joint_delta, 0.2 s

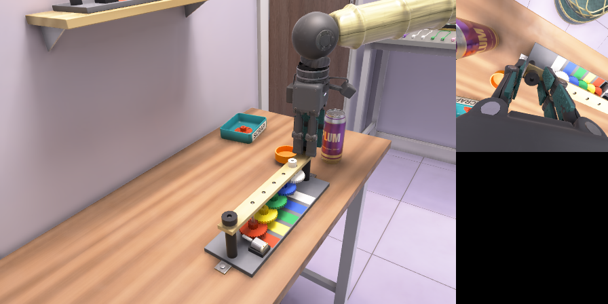R joints 127 40 67 108 -63 -84 43, 680 -126 108, 0 0 -100, -31 95 0, 35. Torso joints 399. Camera 294 456 488, 65 -57 -50, -69 -72 -6

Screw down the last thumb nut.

R475506532498486480240500
